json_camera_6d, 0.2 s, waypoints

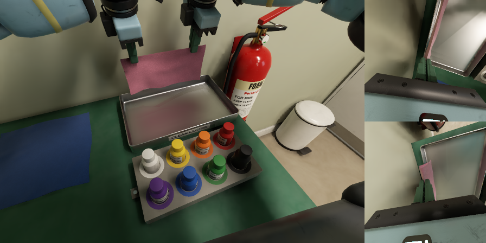R 33 -221 467, -10 44 89, 36 85 -38, 2. L -132 -174 425, -9 43 90, 36 86 -37, 2. Base. Head -14 50. Camera 391, 0 -64 -77
{"right": {"position": [0.033, -0.221, 0.467], "rotation": [0.928, -0.281, 0.245, 0.358, 0.852, -0.381], "gripper": 0.002}, "left": {"position": [-0.132, -0.174, 0.425], "rotation": [0.929, -0.287, 0.233, 0.358, 0.856, -0.374], "gripper": 0.002}, "base": [0.000, 0.000, 0.000], "head": [-0.242, 0.874]}

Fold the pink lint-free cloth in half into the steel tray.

{"right": {"position": [0.034, -0.219, 0.469], "rotation": [0.929, -0.281, 0.239, 0.356, 0.853, -0.382], "gripper": 0.002}, "left": {"position": [-0.135, -0.172, 0.427], "rotation": [0.928, -0.285, 0.238, 0.359, 0.855, -0.373], "gripper": 0.004}, "base": [0.000, 0.000, 0.000], "head": [-0.242, 0.874]}
